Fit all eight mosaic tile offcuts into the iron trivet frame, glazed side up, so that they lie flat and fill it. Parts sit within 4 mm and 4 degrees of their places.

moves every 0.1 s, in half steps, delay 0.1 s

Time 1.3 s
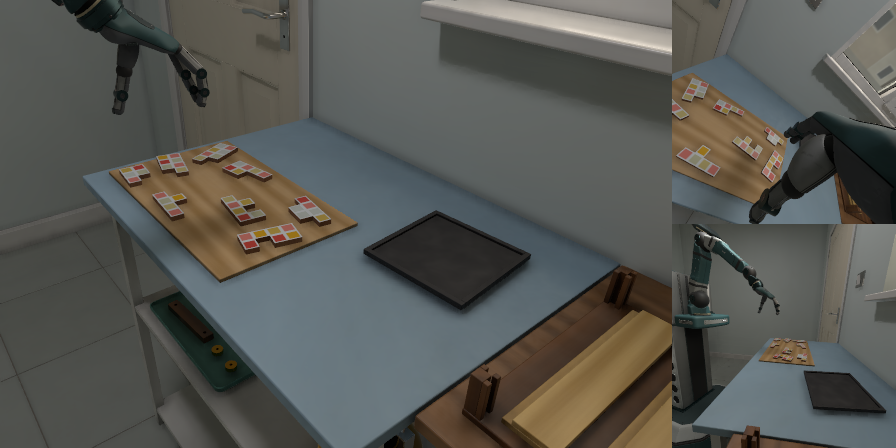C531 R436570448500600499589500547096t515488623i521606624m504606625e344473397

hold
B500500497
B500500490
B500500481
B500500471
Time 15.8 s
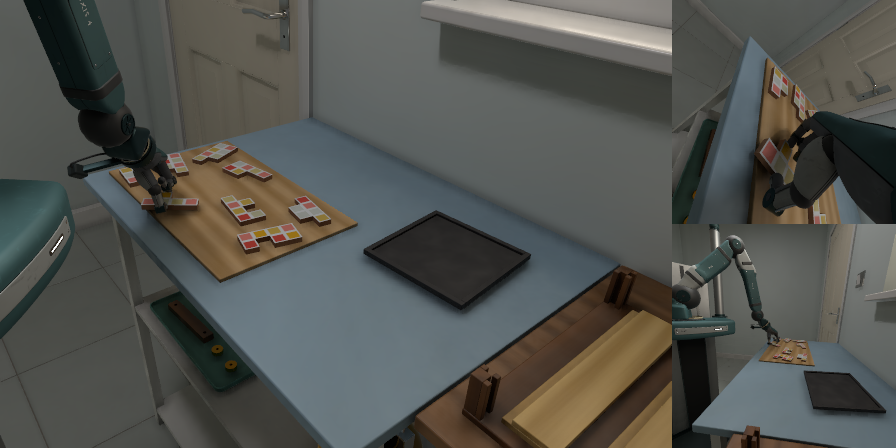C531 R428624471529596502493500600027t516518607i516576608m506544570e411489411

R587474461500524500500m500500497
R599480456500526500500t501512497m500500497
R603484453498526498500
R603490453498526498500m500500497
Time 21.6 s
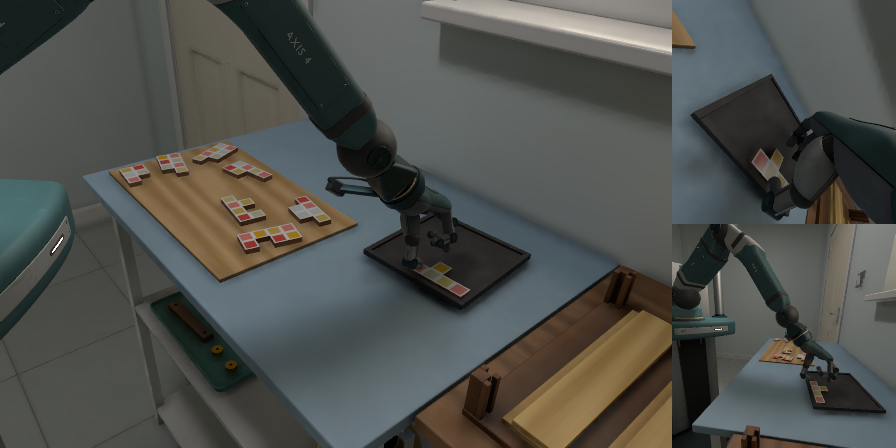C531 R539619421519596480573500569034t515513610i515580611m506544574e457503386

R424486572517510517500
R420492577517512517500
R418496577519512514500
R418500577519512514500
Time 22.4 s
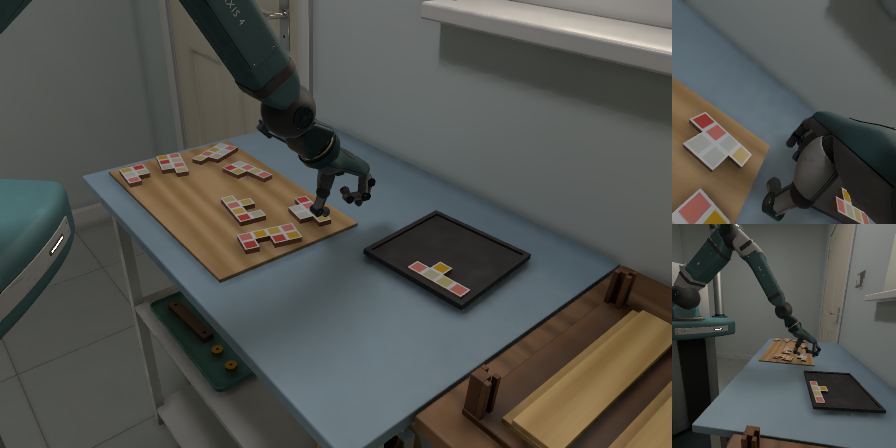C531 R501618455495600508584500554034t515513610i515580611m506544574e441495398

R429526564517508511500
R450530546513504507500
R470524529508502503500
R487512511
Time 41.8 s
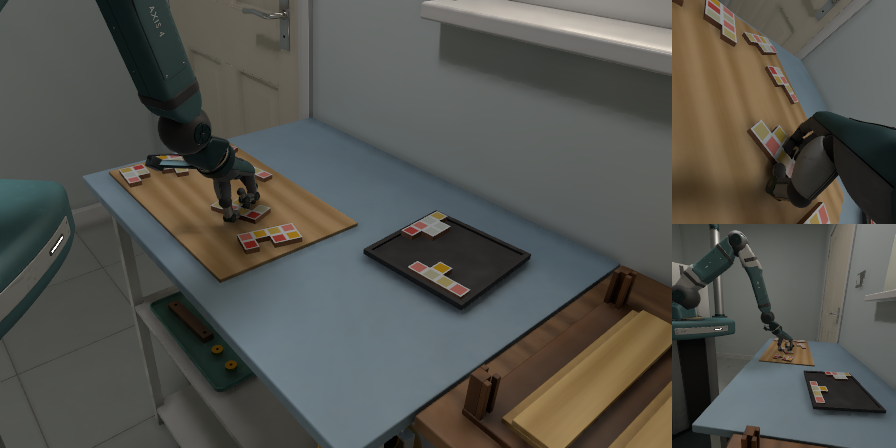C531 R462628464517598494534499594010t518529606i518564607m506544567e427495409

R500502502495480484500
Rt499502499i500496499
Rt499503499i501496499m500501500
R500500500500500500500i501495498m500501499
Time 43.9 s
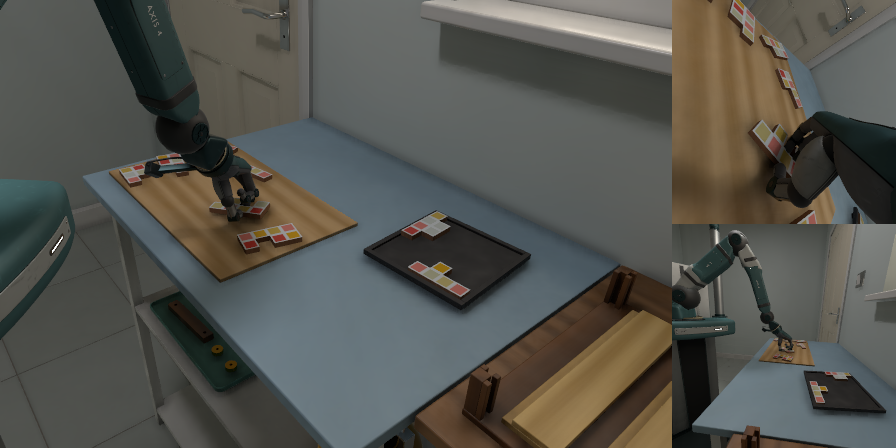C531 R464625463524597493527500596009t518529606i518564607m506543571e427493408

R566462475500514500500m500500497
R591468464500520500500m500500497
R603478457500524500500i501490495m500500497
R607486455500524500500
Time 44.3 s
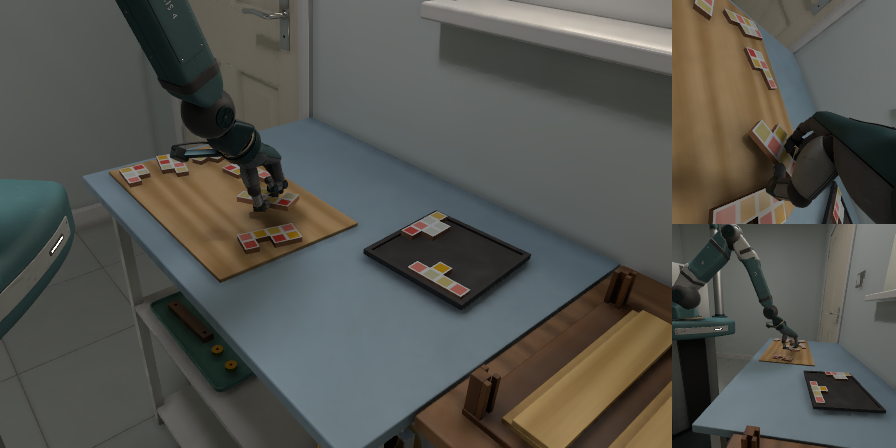C531 R479619458523597491538500592009t518529607i518564608m506543568e430491402

R609492455500522500500m500500497
R609494457500520498500
R609498455500520498500
R607500455500520500500m500501498
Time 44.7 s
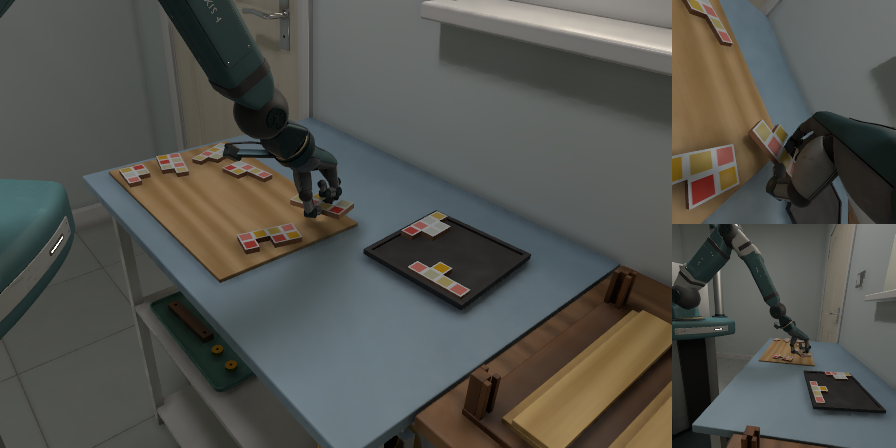C531 R502617449521597487553500585009t518529607i518564608m506543565e438493397

R607504455500518500500
R609508455500518498500
R609512455500516498500
R601516456500514498500
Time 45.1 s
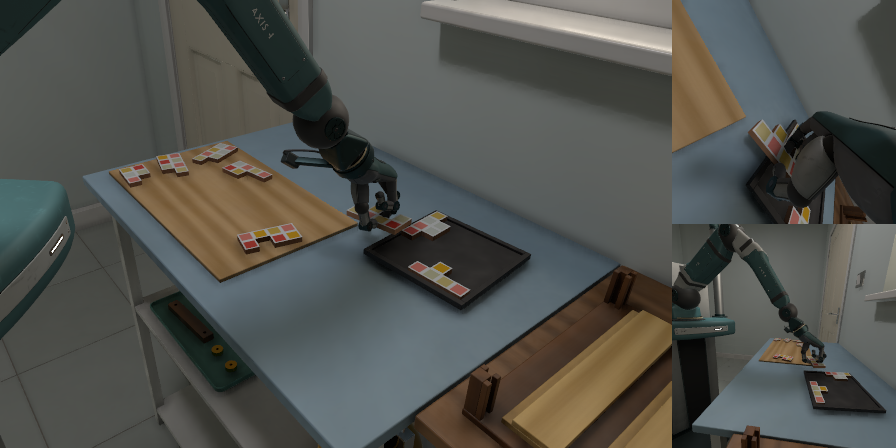C531 R525619440519597484565500576010t518529607i518564608m506544563e448499394

R579522465500512498500
R554524476500508498500
R529516488
hold
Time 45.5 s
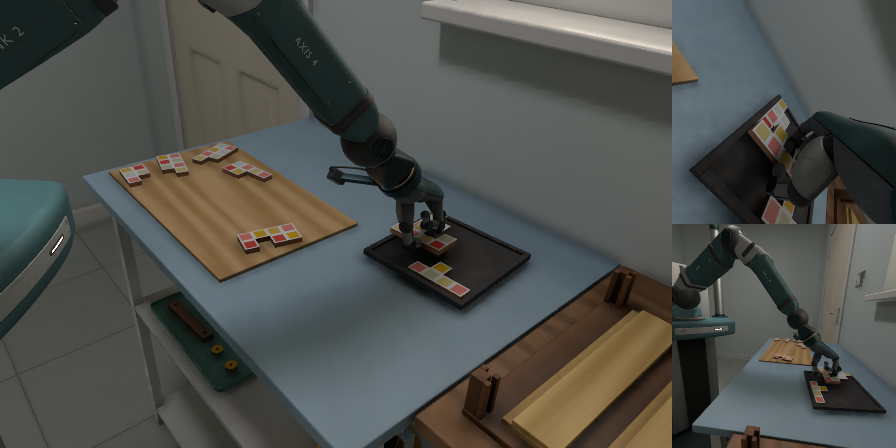C531 R540623434518597482570500571010t518529607i518564608m506544563e458508392

hold
hold
R500500498
R500502500498498498500
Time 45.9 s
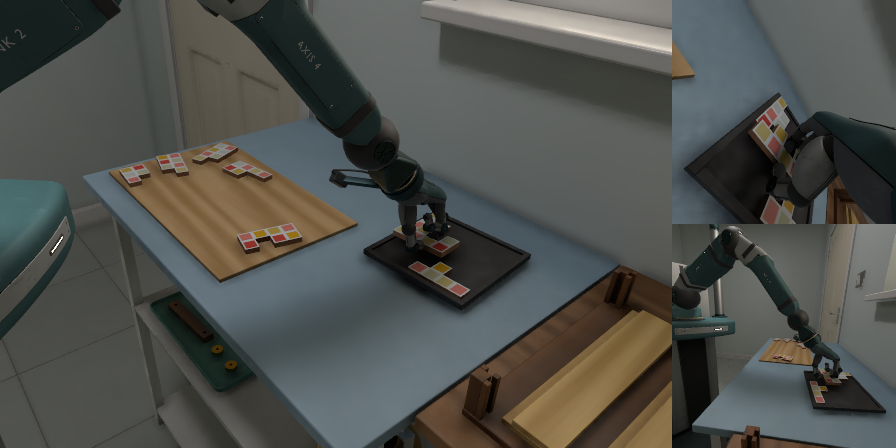C531 R541624434518597482570500571010t518529607i518564608m506544563e458509392

R500506500
R500508500
R500510500500500500500
R498512500
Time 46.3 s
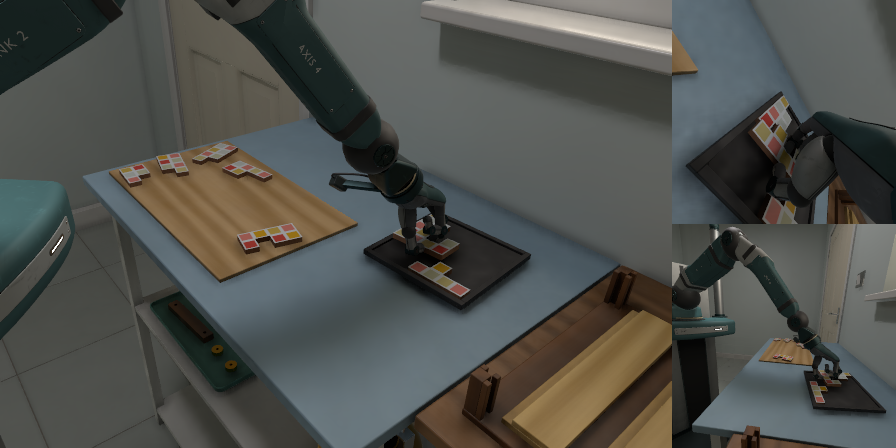C531 R541625434519596482569500572010t518529607i518564608m506544563e459510392

R498510502502504502500
R498508504504506504500
R498504504
hold
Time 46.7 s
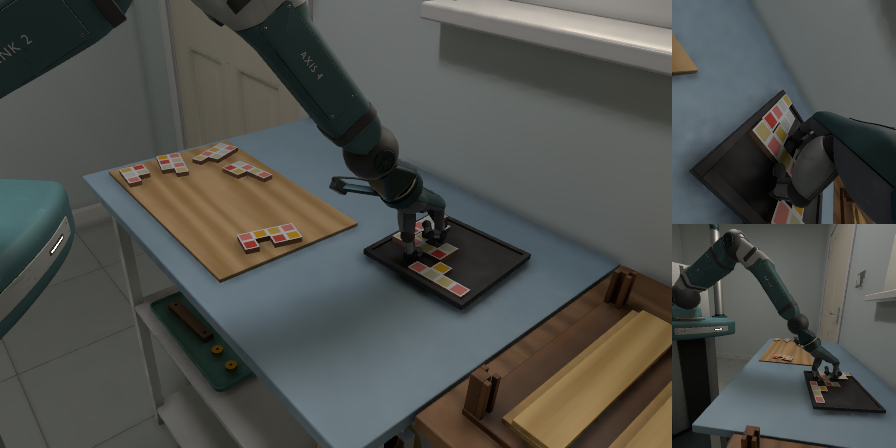C531 R540627434517597483571500570010t518529607i518564608m506544563e460511393

hold
hold
R500502500t500505498i501495498
Rt501500500i500499500
Rt500498500i500502500
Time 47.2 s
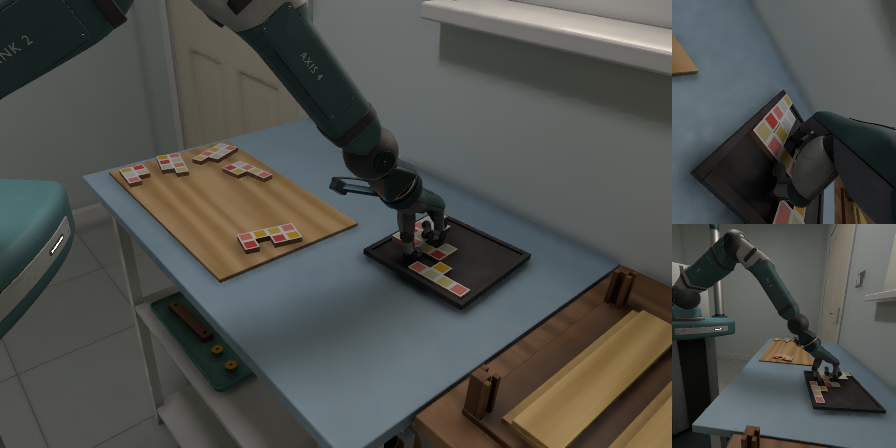C531 R540627435517597483571500570010t518529607i518564608m506544563e460511393

R500498500t499496501i499505500
R500496500t499490501i499511500m500499503
R500492500t497485503i498516503m500500506
R500482498t498489502i498512503m500500506
R496472500t498493502i499506502m500500506
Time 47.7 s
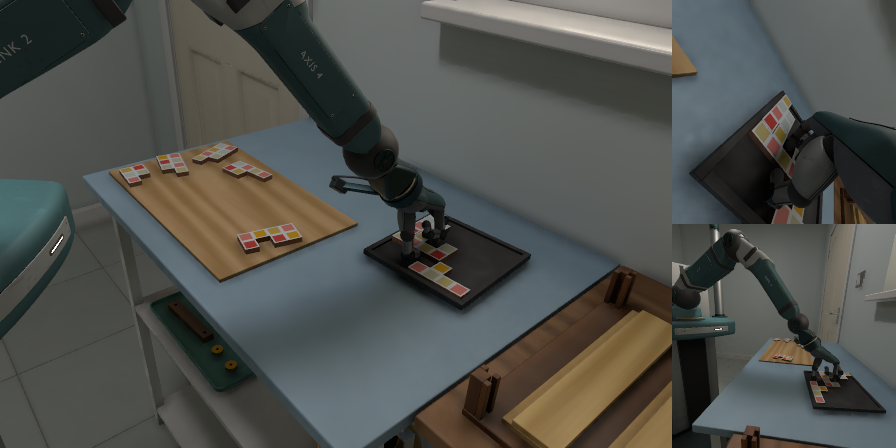C531 R540626435517597483571500570025t517520608i516575609m506544566e459511393

R483462515502500502500m500500505
R465454533504500504500t500499500m500500504
R440460551507498507500m500500503
R423468566509498509500
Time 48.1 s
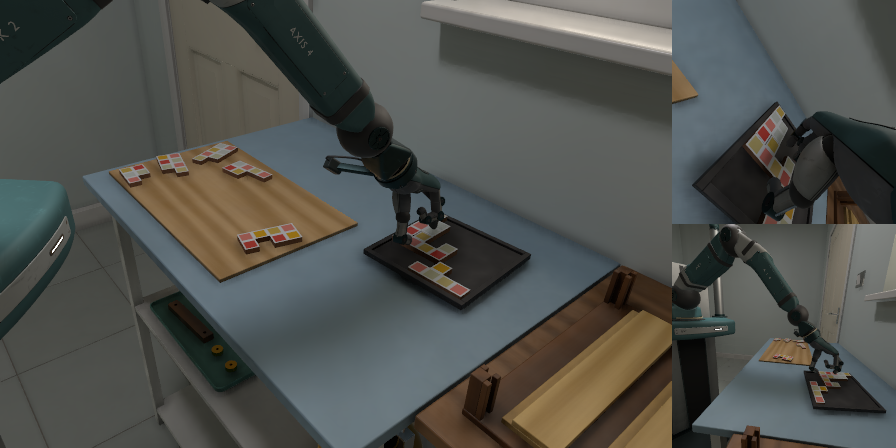C531 R535617439515598486571499570034t515513610i515581611m506544573e453503393

R416478575509498509500
R414484577509498511500
R410488578509498511500
R410492580509498511500
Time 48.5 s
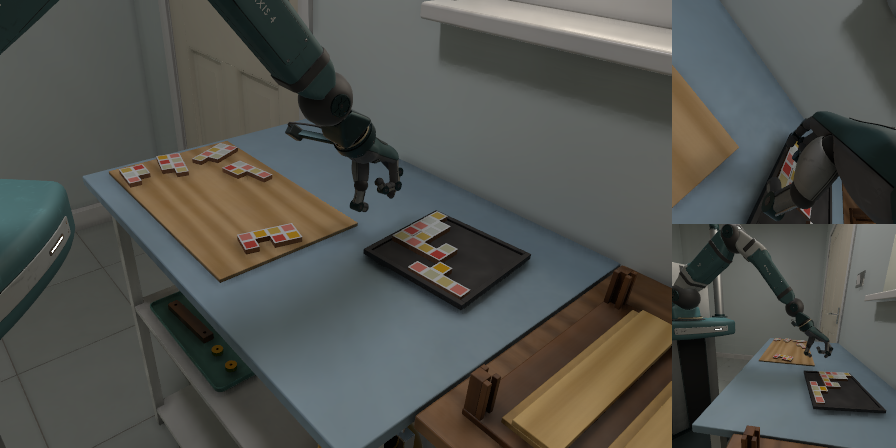C531 R518613453509599492570500572034t515513610i515581611m506544574e446499397

R410496580511498509500
R408500580511496509500
R408500580509496511500
R410502580509498511500
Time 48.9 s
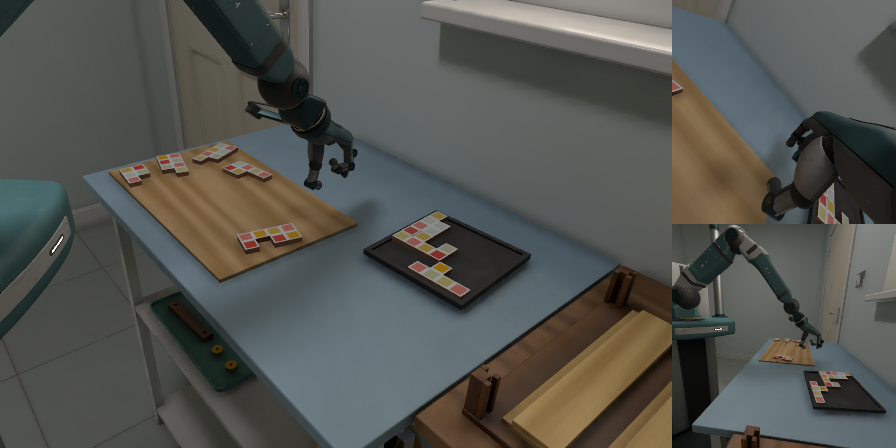C531 R499612470502600499568499573034t515513610i515581611m506544574e438496403

R410506580511498511500
R410508580511496509500
R408512580509496509500
R410516578509496511500
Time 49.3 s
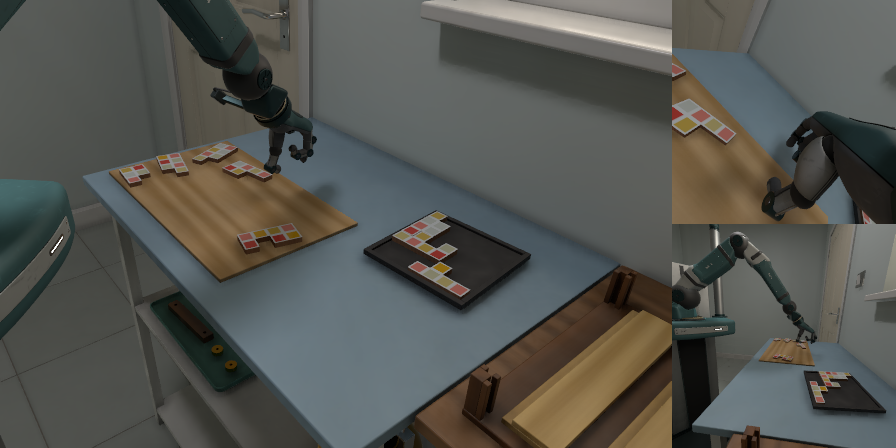C531 R477614489493600507566500575034t515513610i515581611m506544574e429498412

R410524578509498511500
R416530571509498509500
R436536555509498507500
R459538535
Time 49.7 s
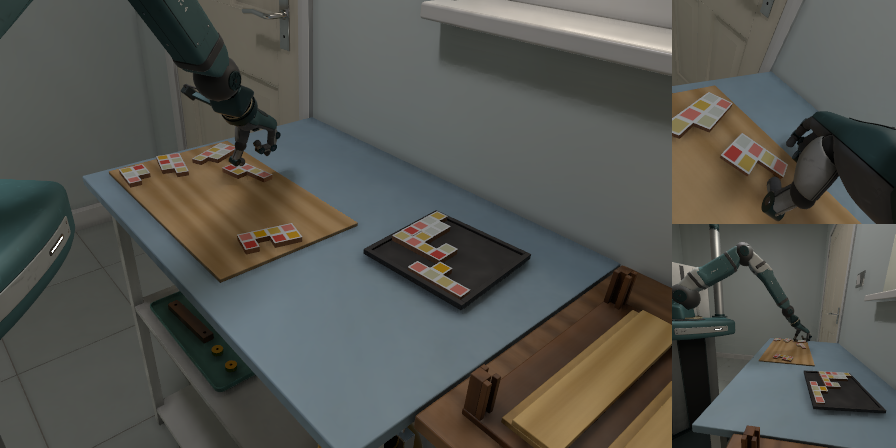C531 R458619505485598512565500576034t515513610i515581611m506544574e424504421

R479524516502498502500
hold
R498500500
hold
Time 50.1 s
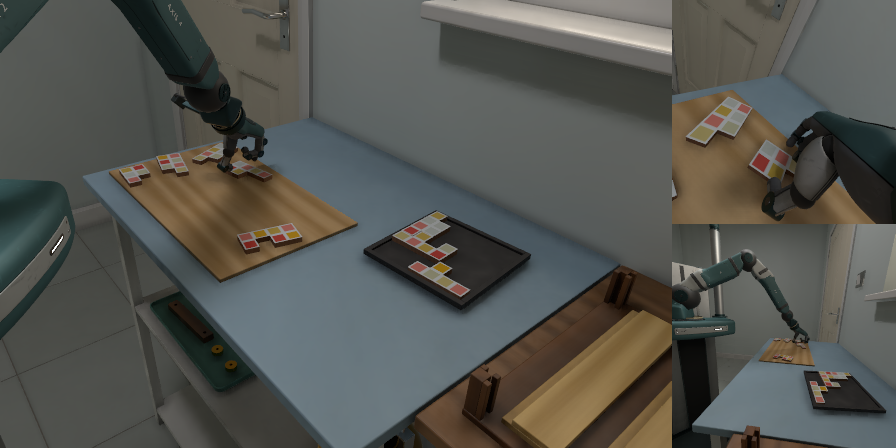C531 R455624508484598514564500577034t515513610i515581611m506544574e423507423

hold
R500506500
R500512500
R500518500
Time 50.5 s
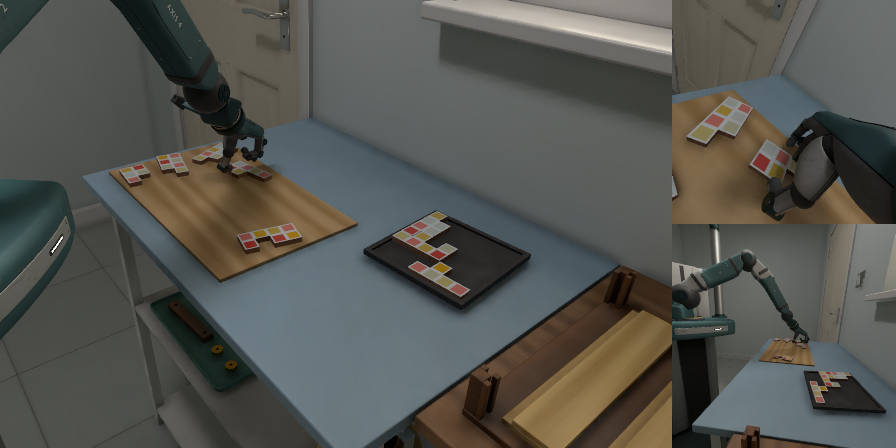C531 R455625508484598514564500577034t515513610i515581611m506544574e424508424

R500518498
R500510498
hold
R500500500
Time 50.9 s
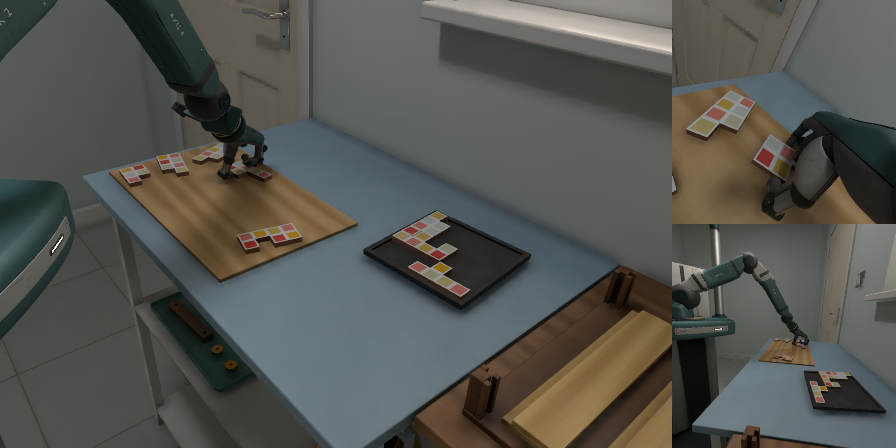C531 R454628508484598514564500577034t515513610i515581611m506544574e424509425

hold
Rt501505497i501495497
R500500498
hold
R502500498t500501500i500501500
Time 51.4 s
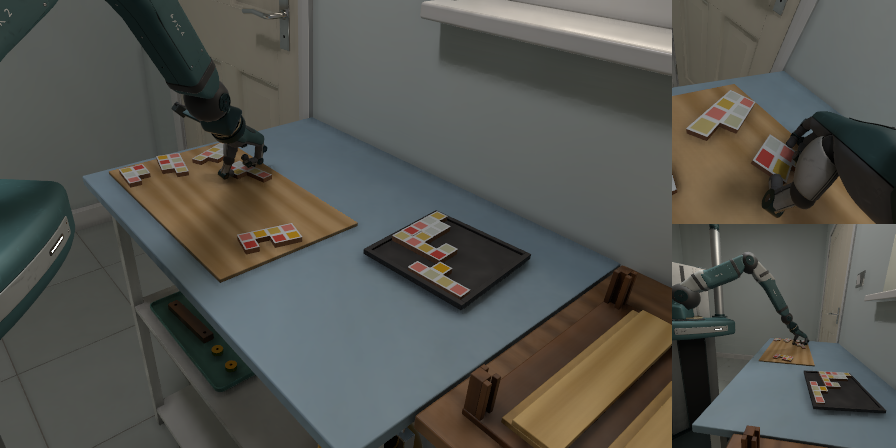C531 R454628508484598514564500577029t516517607i516577608m506544574e424509425

Ri500499500m500500499
Rt499503500i500497499m500500497
R500500500502504502500t500505500i501495499
R498500500509516509500m500500497
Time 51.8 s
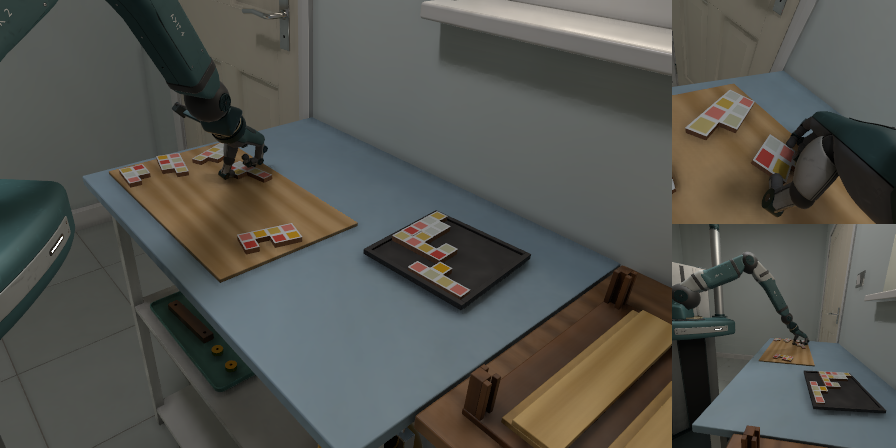C531 R455628508484598514564500576028t516517608i516577608m506544572e424509425

R500502500520530518500t501507498i501493498m500500497
R500502500528540524500t501505498i500495498m500500497
R500502500534542527500t501504498m500500497
R500502500536538525500t500505499m500500497
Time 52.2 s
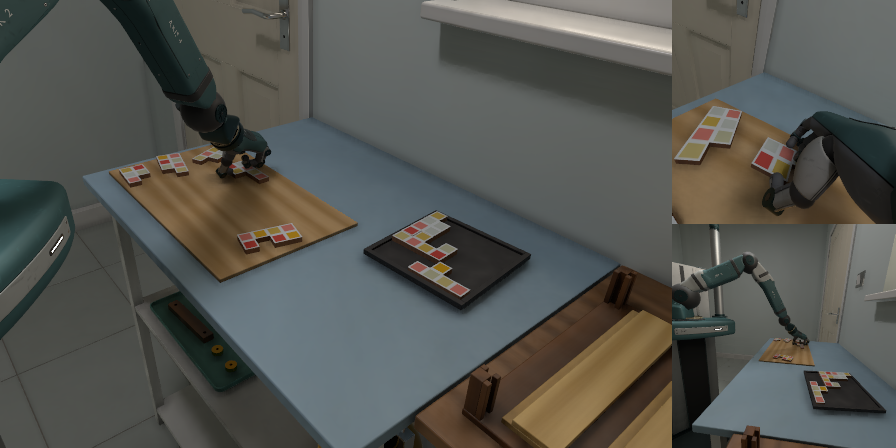C531 R454627509475589538583500556027t516518607i516576608m507544568e425510425

R500504498534530519500m500500497
R500504498521516510500t500506499i501494499
Rt500507498m500501498
hold
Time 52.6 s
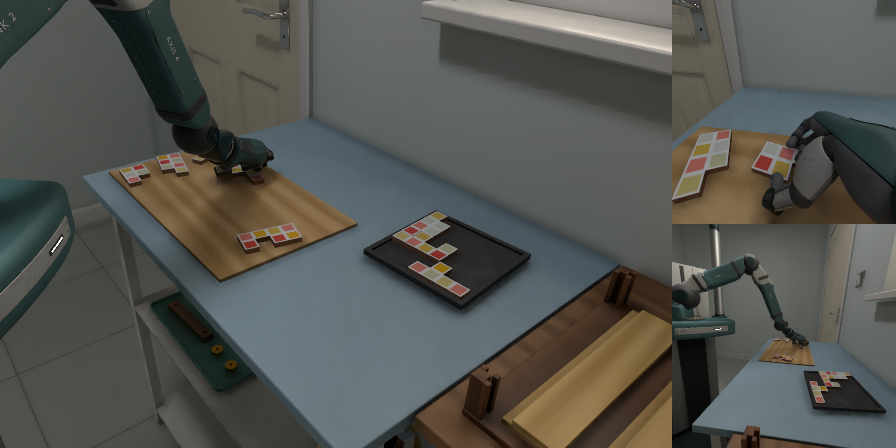C531 R454627509473579555590500544027t516518607i516576608m507544565e425511426

hold
Rt500503499i500496499
R500504502t500499500i500499500m500499501
R500502502t500498500i500502500
R500498500t499495503i499505504
R500484500
R498472500498498500500
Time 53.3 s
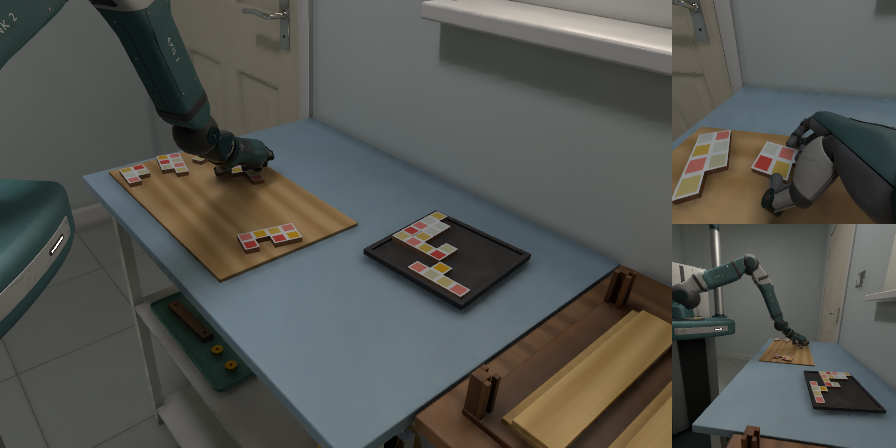C531 R454627509473579555590500544032t516515608i516580610m507544565e425510425

R498476500487490493500m500500504
R498488504475478486500m500500506
R497494506464464477500i500499499m500500506
R497494508459452469500m500500505
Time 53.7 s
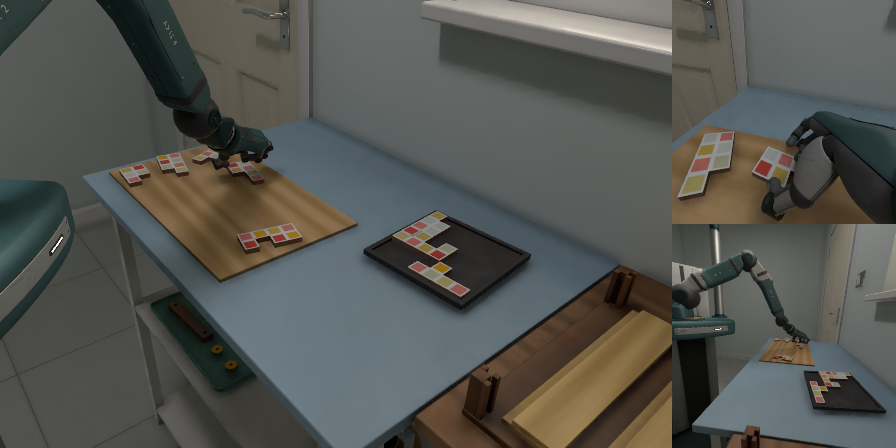C531 R454623509474587541584499554035t516513610i516581611m507543570e424507423

R497494506461444465500
R494496504465438463500
R494498504471436460500
R492500505476436458500
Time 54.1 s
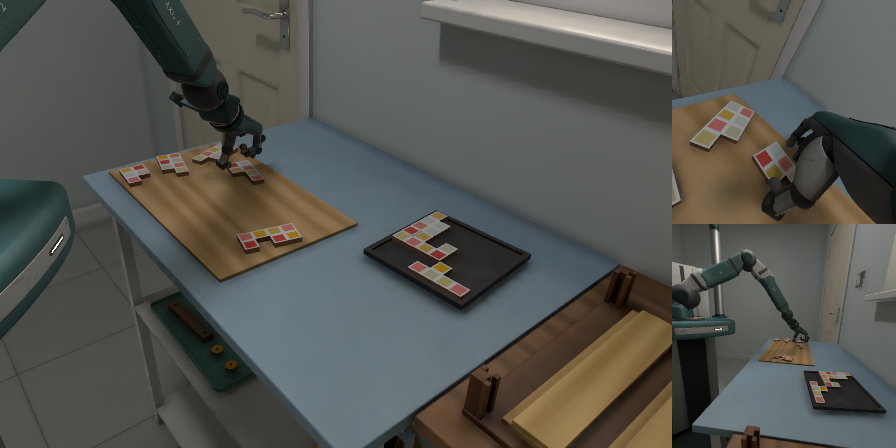C531 R454623509491599507553499585034t516513610i516580610m507543574e422507424

R492500505482434455500
R492500503488436453500
R492500501496438450500m500500501
R492500501500440448500
